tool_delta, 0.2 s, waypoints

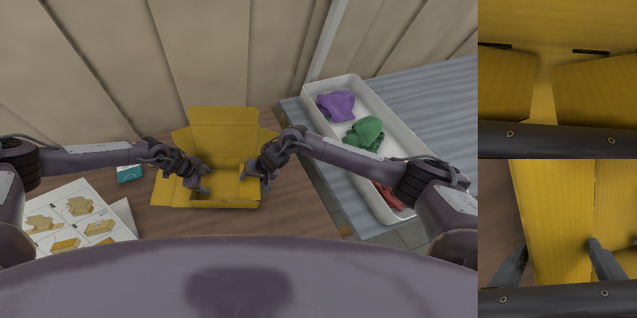R 48 693 316, -29 95 7, -96 -29 1, 71. L -125 739 325, 47 88 3, 1 -4 100, 80. Base. Head 0 60. Camera 1538, 0 86 50, 100 0 0

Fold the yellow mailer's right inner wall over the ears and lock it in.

R498499503501498500490 L511495515504497498499
